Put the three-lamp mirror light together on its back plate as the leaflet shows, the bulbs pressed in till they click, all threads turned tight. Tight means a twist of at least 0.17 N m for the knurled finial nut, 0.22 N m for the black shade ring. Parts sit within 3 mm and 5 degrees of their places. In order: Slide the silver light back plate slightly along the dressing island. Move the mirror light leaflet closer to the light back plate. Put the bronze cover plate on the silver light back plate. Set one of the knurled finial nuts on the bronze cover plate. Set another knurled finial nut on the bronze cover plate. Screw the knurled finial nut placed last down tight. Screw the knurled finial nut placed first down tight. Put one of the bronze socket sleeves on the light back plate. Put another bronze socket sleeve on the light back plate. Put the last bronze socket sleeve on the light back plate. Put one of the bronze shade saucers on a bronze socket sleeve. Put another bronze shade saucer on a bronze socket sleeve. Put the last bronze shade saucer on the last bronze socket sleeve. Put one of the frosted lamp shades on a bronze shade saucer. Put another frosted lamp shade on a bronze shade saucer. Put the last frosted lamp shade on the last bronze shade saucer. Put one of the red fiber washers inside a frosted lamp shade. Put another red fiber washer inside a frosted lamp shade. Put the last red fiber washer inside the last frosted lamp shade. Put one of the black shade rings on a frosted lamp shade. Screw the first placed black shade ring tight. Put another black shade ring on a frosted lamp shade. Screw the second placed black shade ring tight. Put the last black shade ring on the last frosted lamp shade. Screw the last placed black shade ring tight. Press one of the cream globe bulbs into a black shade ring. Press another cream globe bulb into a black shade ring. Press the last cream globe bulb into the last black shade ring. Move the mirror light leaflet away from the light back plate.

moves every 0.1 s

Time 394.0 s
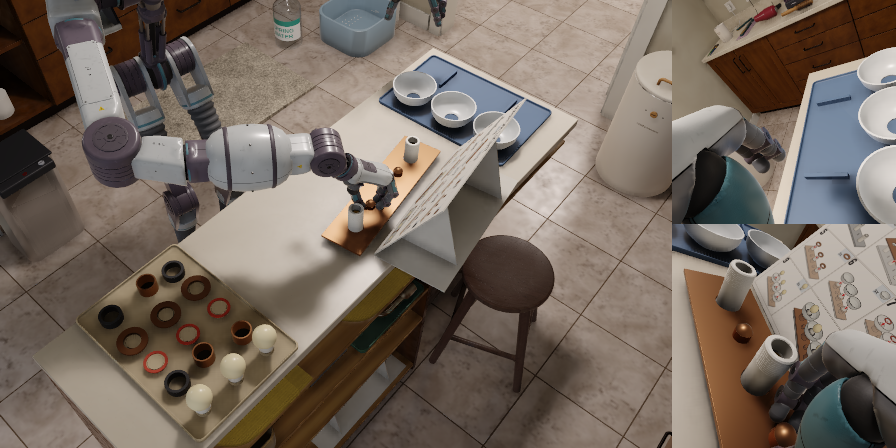C551 R520803513500600500597500525021t521537653i534578654m509579654e383738490 L555767657500600500401500514119t522514652i534370653m509370655e483716768

R500499501500499500500i500497500m500496500
R500500501500502500500t500502499i499500500m499500500
R500500501500514500500t501508498i499497500m499498499e496511501
R500501501500526500500t502514496i499495498m499495497e493527504
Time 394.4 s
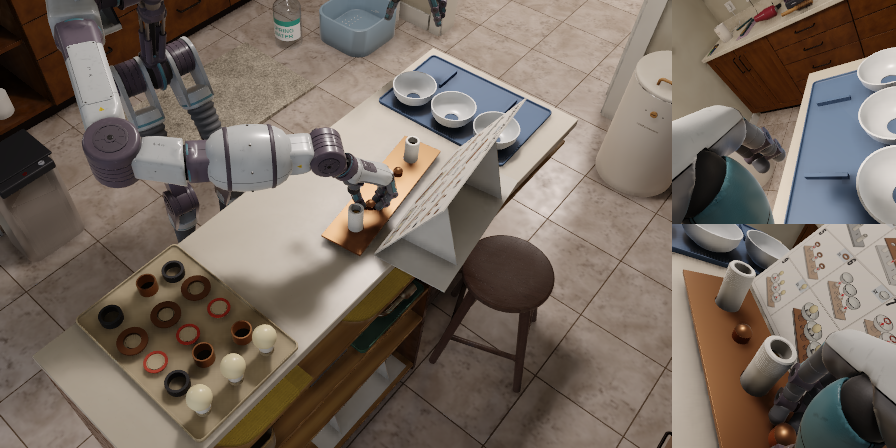C551 R520803513500600500598500519018t521538653i533576654m509578654e383739490 L555767657500600500401500514119t522514652i534370653m509370655e483716768

R501500501500533500500t502515496i499494498m500494497e495541510
R501500501499538500500t503515496i499493498m500493498e501543515
R501500501499543500500
R502500501498547501500t502514496
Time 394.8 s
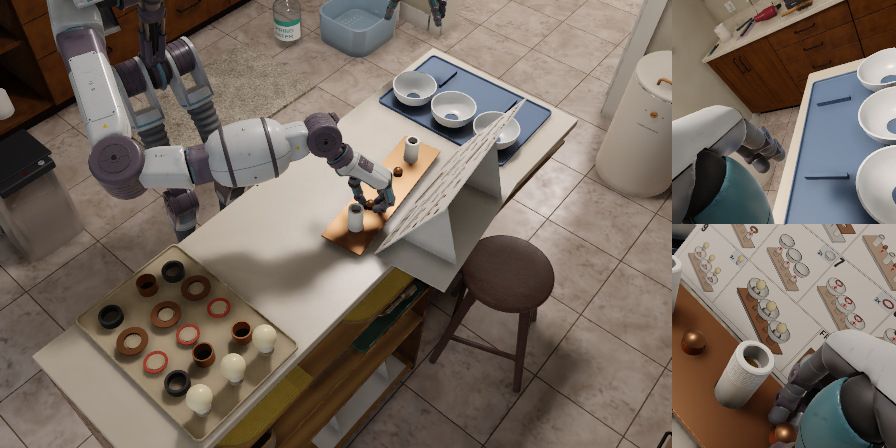C551 R520803514500600501594500467015t521540653i533575654m509577654e383754495 L554767657500600500401500514119t522514652i534370653m509370655e483716768

R502500500498551501500
R502500500498554501500t501508498i499496499m500496499e538513525
R502500500498556501500t500502500i500499500m500499500
R501500500498540501500t501500500i500501500m500501500
